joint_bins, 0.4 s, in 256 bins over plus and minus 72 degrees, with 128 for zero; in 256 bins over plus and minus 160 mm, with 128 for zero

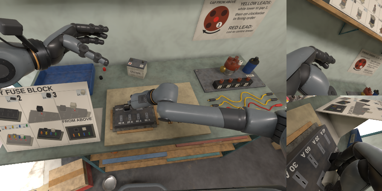R joints 40 49 -71 116 37 -37 -19, 500 6 93, 47 2 -88, -4 100 0, 22, tips 17 26 123, 25 64 125, 6 64 124, -14 42 57. L joints 9 44 12 133 -107 59 -116, 461 94 452, 15 -90 -40, -99 -13 -9, 96, tips 17 13 122, 29 -106 123, 6 -107 125, -18 -107 121. Torso joints 746. Base. Head -2 53. Camera 124 -3 673, 60 -2 -80, -4 -100 0

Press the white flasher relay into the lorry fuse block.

127 127 128 127 127 128 128 18 128 128 128 128 128 128 128 128 128 128 128 128 128 128 128 128 128 128 128 255 128 128 128 128 128 128 128 128 128 128 128 128 128 128 128 128 128 128
